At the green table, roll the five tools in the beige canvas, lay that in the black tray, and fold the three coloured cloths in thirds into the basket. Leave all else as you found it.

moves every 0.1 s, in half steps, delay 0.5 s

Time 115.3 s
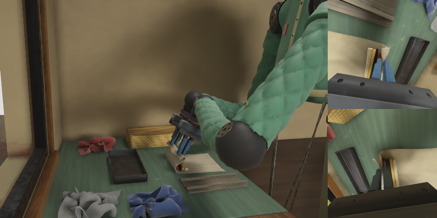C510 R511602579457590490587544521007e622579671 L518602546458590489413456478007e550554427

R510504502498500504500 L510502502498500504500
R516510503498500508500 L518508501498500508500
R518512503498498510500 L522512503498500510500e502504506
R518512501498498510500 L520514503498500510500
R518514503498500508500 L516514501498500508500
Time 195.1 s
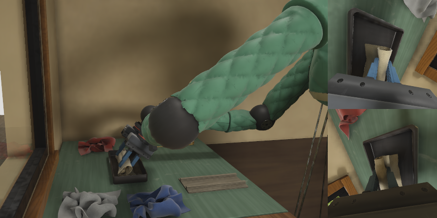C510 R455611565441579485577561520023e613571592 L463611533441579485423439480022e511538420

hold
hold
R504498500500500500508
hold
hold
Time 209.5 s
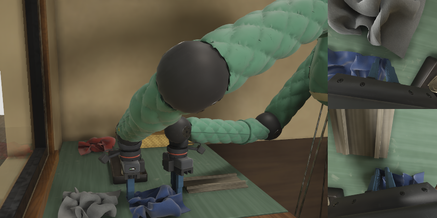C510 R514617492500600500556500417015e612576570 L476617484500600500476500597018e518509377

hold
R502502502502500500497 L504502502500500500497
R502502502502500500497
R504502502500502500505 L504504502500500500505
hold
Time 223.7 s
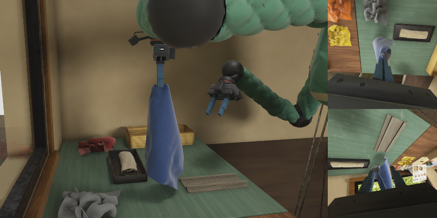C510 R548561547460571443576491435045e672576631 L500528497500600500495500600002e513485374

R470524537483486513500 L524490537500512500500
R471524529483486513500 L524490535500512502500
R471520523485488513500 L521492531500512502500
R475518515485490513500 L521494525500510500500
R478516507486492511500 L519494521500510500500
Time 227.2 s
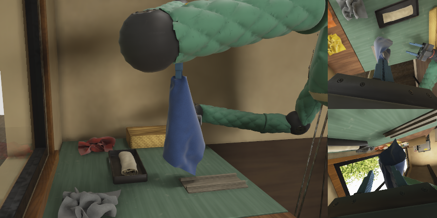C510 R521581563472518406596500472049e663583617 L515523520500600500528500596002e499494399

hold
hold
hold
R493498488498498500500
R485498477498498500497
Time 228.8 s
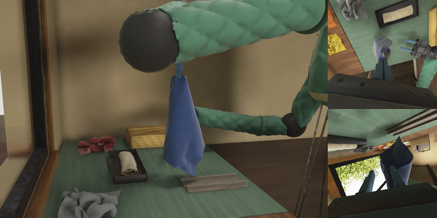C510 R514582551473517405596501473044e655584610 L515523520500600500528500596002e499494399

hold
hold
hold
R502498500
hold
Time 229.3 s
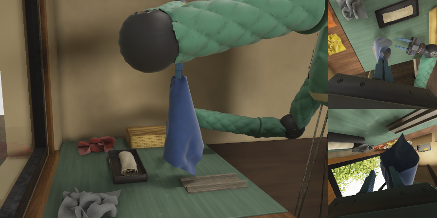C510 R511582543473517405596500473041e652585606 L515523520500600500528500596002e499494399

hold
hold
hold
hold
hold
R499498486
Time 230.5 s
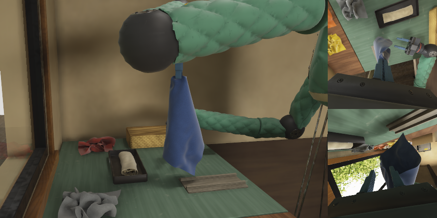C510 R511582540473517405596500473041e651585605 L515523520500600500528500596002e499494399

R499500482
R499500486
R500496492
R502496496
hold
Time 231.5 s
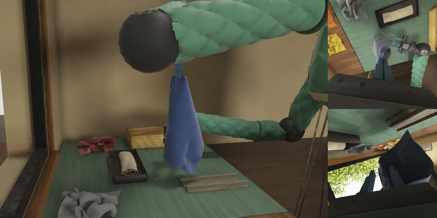C510 R509584531472518405596500472041e649587599 L515523520500600500528500596002e499494399

hold
R504496500500500500494
hold
hold
R502498500500500500494
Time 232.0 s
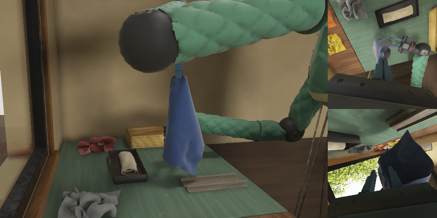C510 R508584531472518405596500472029e649587599 L515523520500600500528500596002e499494399

hold
R502496500500500500494
hold
R502496502500500500497
hold
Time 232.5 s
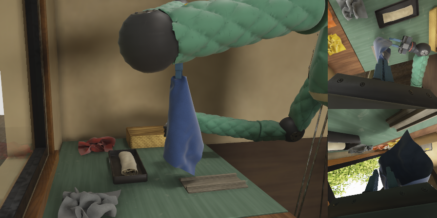C510 R509584531473518406596500472017e649587600 L515523520500600500528500596002e499494399

hold
R504498500
R504498500500500500497
hold
hold
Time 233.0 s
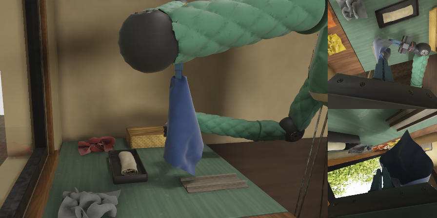C510 R508584531473518406596500472005e649587600 L515523520500600500528500596002e499494399

hold
hold
R502496500500500502504
hold
R502496500500500500500
hold
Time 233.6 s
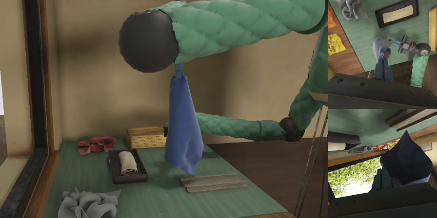C510 R509584531473518406596500472002e649587600 L515523520500600500528500596002e499494399

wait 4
R501492520506500502500 L502498502502506502500
R500484538512500503500 L498500506504512502500
R496480550514500505500 L496500508506516502500
R494480550516500505500 L496500508506518502500
R492478550518500505500 L496500506506518502500
R494478546520500505500 L496502508506518504500
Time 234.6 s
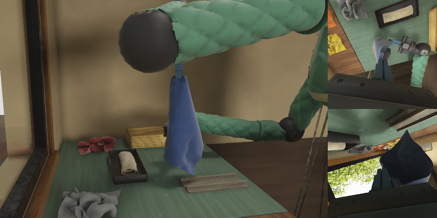C510 R508584531473518406596500472002e648586601 L515523520500600500528500596002e499494399

R492476550520500505500 L496502508506520504500
R490474548520500505500 L496502510506520504500
R488472553524498507500 L492502510508520504500
R488474555526498507500 L492504510508522504500
R485470559528498507500 L490506510508522506500
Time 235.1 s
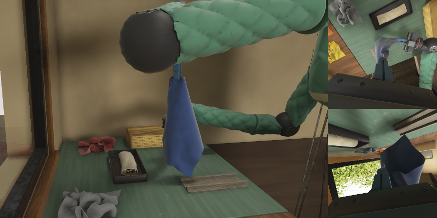C510 R506579544471531409596508473002e646581612 L513524522499600505542496591002e500495397

R481470559530498507500 L491506512508524506500
R479468559532498507500 L491508512510524508500
R479466559534498506500 L489508513510524508500
R481466557534498506500 L489508513510524508500
R480464553534496506500 L491508512508526508500
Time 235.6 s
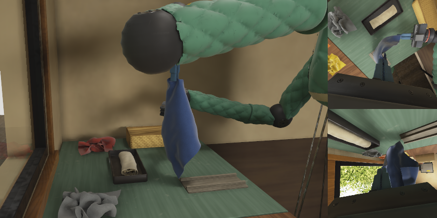C510 R503573557470547417595519476002e641572625 L510526524497599512559492581002e501495395

R482466547532496507500 L493510512508524508500
R482464543532496507500 L493510512508522508500
R486470535530496505500 L492508510506522508500
R485466533528496505500 L492506510506522508500
R487466531528496505500 L494508510506520508500
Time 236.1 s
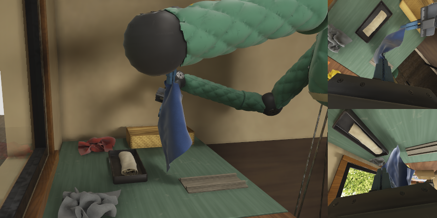C510 R497566572468568434594530485002e633559637 L507529528495598521575490565002e503496392

R487466531528496505500 L494508508504520508500
R489466529526496505500 L494508508504520508500
R489468527526496503500 L494508508504520508500
R489466527526496503500 L496510510504520508500
R491466522526496503500 L494510508504518510500
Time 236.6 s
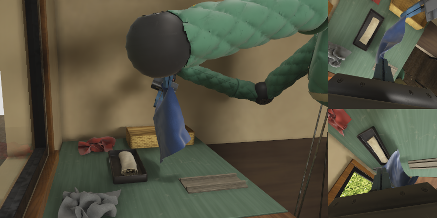C510 R492558582467582453593537498002e626547644 L504532530493596528587492548002e504496390

R493466520526496503500 L494510508504518510500
R493466516524496503500 L496508508504518508500
R493466512524496503500 L498508508502518508500
R494468510522496503500 L498508506502516508500
R498478506514496501500 L500504504
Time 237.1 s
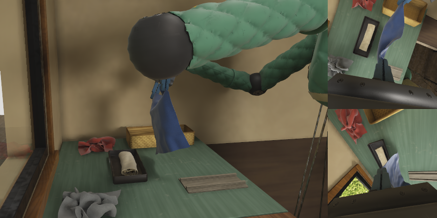C510 R488550589465590472592539510002e619536649 L502535533492594533595497531002e505497389

L502498502
hold
hold
hold
R502496500
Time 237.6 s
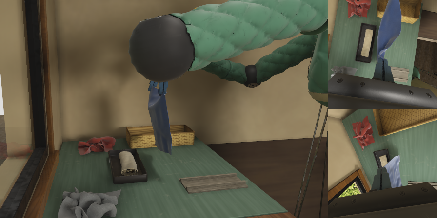C510 R485542593464593490590537522002e614528652 L500538534491593537599503517002e506498389

hold
hold
hold
hold
hold
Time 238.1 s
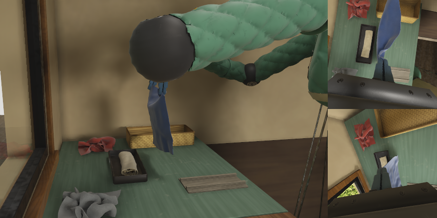C510 R485542593464593491590537523002e614527652 L500538534491592537599503517002e506498389

hold
hold
hold
hold
hold
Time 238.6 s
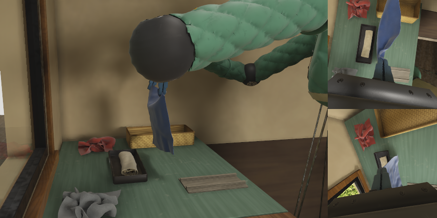C510 R485542593464593491590537523002e614527652 L500538534491592537599503517002e506498389

hold
hold
hold
hold
hold
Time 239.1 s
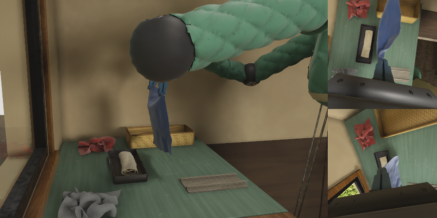C510 R485542593464593491590537523002e614527652 L500538534491592537599503517002e506498389

hold
hold
R486498499500500502500 L488500495
R470500497 L474504491502500500500
R468502497500500502500 L469508489504500500500
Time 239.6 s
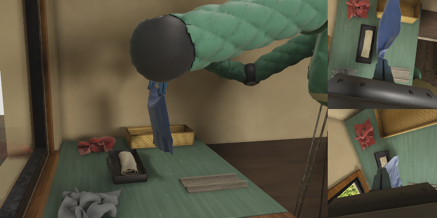C510 R485542593464593491590537523002e614527652 L500538534491592537599503517002e506498389

R476504501500500504500 L475510489504500502500
R484506503 L486510493
R490506502498500504500 L494510494
R496508502498500504500 L498512498
R502510502 L502514498
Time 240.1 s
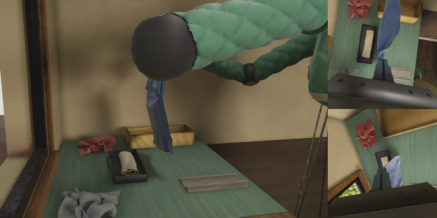C510 R481543592464593491590538523002e610527649 L496539533491592538599503517002e507497386

R508510504500500504500 L510516500
R516512505500500506500 L518518501498502500500
R532518509498500506500 L532518507496504502500
R545522512498500504500 L542520510496506502500
R553524514498500504500 L553524512494508502500
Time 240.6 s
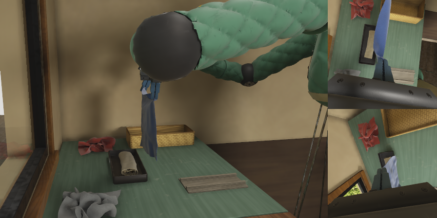C510 R477545593461592490589540522002e610528648 L493543532490592539599503517002e508497385

R557526513498500504500 L559526511492508502500
R557530513498500506500 L559528513492508502500
R555532514498500506500 L557532511492508500500
R553536514498500506500 L553536512492510500500
R551540512498500506500 L550540510492510500500
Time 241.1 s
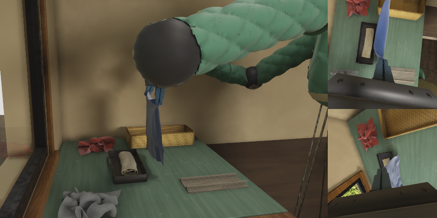C510 R484550595457590490587544522002e620533652 L499549533491592537599504514002e508501387

R549546514498500506500 L548546510492508500500
R551552512498500506500 L553552512490508500500
R551554514498500508500 L553556512490508500500
R551556514498500508500 L553558512490508500500
R553560512498500508500 L553560512488508501500
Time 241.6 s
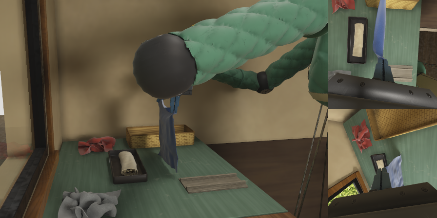C510 R497559598453587488585549521002e637540657 L513558536492595531600506506002e506508394

R551558512498500508500 L551560512488510501500
R551560514498500508500 L551560512490510500500
R549556512498498510500 L548560510490508500500
R549556512498500510500 L548558510490508498500
R547556512498500510500 L549558512490508498500
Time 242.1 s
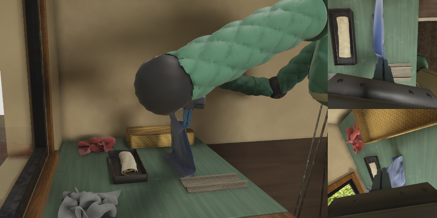C510 R510574601448584487582554520002e655547659 L526573539494597524600506498002e506519404

R549560512496500510500 L548562510490508498500
R549560512496500510500 L548562510490508498500
R547560512498500510500 L547560512492508500500
R544556510498500510500 L544558510492506500500
R540546508498500510500 L542548508492506498500
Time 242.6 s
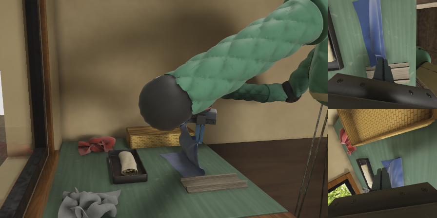C510 R522590605441580486577560519002e674551659 L538589542497599515599505489002e507529414

R538538508498500510500 L538542506492506498500
R534528508498500508500 L534530506494506498500
R532522507498500508500 L532526507494506498500
R528516505498500508500 L526520505496506500500
R528514505498500506500 L526518505496506500500
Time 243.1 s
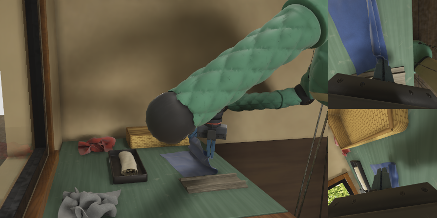C510 R534605607435574484572567518002e690554658 L550605545498600507598503483002e510539424

R524510503498500506500 L524512503496504498500
R520506503 L522508503496504498500
R512502501500500504500
hold
hold
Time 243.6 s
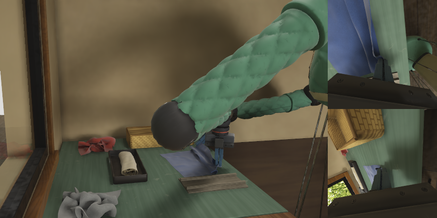C510 R542612610430569482567573517002e700554657 L558613547499600502597501477002e512544431

hold
R500496498500502500500 L502498498
hold
L502498496
R502498498
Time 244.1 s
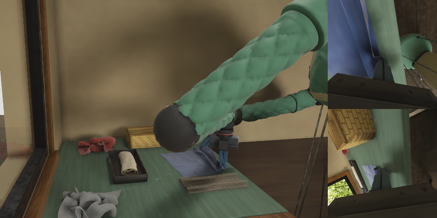C510 R545614611428567482564575517002e704553657 L561615548500600500597500475002e513546433

hold
hold
hold
R506498500500500498500 L506500500
R514498503 L514500501
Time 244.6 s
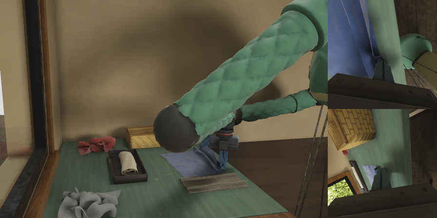C510 R545614611428567482565575516002e704553657 L561615548500600500597500475002e513546433

R516496503502500498500 L518500503
R518496503502498498500 L518498503
R516496503502498496500 L516498501
R516498503500500496500 L514498501
L510500500
hold
L502498498500498500500
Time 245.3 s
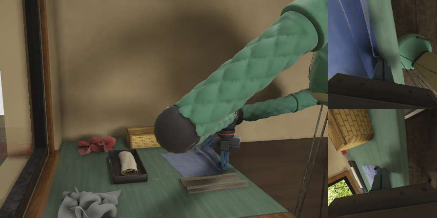C510 R548614611429568482566574516002e706552658 L564615549500600500597500475002e513547435

hold
L500498498500500500500
hold
hold
hold
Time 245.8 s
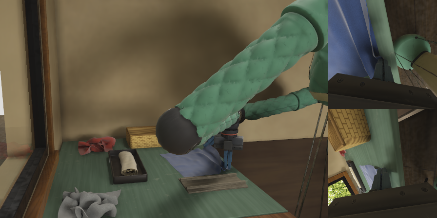C510 R550614612430569482567572517002e707550659 L566616549500600500597500475002e514548436

R500496496e494506494 L500498496
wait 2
R500498498
hold
R500496498502500500515 L500498498500500500514
R500494498502500500509 L500496498500500500511
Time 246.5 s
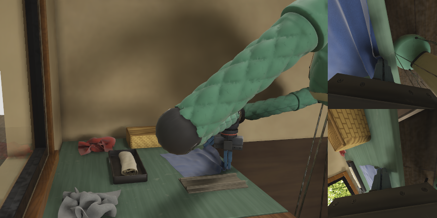C510 R550614612430569482567572516002e707551658 L566615549500600500597500476002e514548436

R500494498500500500517 L502496498500500500521
R502492500500500500500 L502496498
R502490500502500500505 L502496498500500500515
R502490498 L500494498
R506488498500500500503 L500490498502500500503
R512482499500500498500 L500486498502498500500
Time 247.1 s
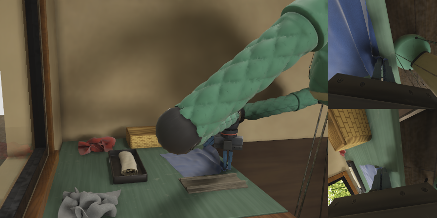C510 R550613612430569482567572517019e707551658 L566615549500600500597500476015e514548436

R520474501500502496500 L502480498500496500500
R526470503500502494500 L502472498500494500500
R528470503500502492503 L502468498500494500503
R524472501500502492500 L500470498500492500500
R518476497498504490500 L498474498500490500500
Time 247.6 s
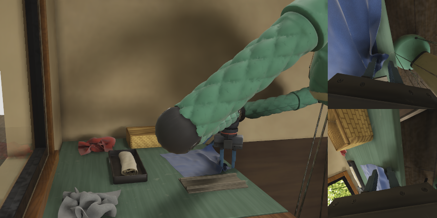C510 R551611612431570483568572517027e708549659 L566614549500600500597500476033e514547435

R510478494496506490500 L494478498500486500500
R505482488495510488500 L490482496500480500500e506506496
R507484482493514486500 L484482497500474500500
R507484476489516486504 L478482495500470500500
R509484476487518487500 L470480497500466500500
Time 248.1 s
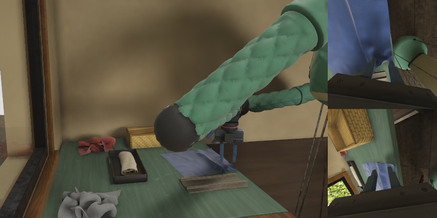C510 R557604613435574484573567515030e711544662 L566607549500600500599500483036e513546435

R509486474489520486500 L470484497500468502500
R507488476491516488500 L474488497500472502500
R505492480494514490500 L478492497500476500500
R505492484494514492500 L480490497500478500500
R505492482494514492500 L482492497500478500500
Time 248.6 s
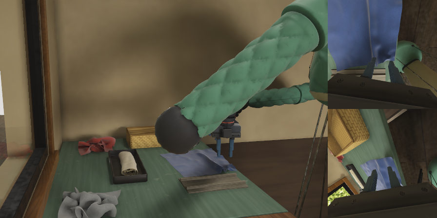C510 R559600609442580485581559500034e709547661 L561603549500600500600500507036e514547432

R505492480494512492500 L482492497500478500500
R505494480494512490500 L480492497500478500500
R505494482494514490500 L480492497500478500500
R505494482494514492500 L480492497502478500503
R505494480494514492500 L478494499500476502500
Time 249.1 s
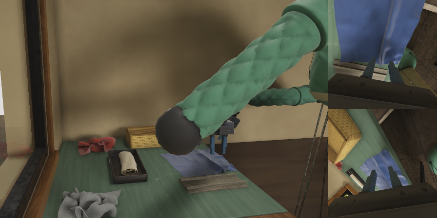C510 R561599604447584487585551484034e706551658 L555600549500600500596500529036e514546430

R505494482494514492500 L480494497500476502500
R505494482494514492500 L480494499500478500500
R507496480494516490500 L478494497500474500500e510508494
R507496474493520488500e479530473 L474496497500468500500
R507496472493524486503 L470496497500464500500
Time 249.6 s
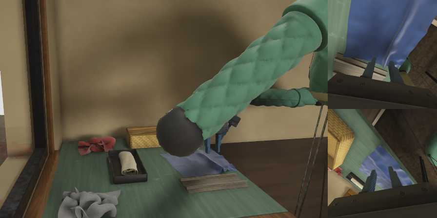C510 R562598600453587488586543471034e704554655 L549599548500600500588500548039e515547428

R507498470493524486500 L470496497500464500500
R507498472493522486500 L472498497500462500500
R507498474493522488500 L472500499500464502500
R505498474493522488500 L474500499500464502500
R505500472495522488500 L474498501500464500500
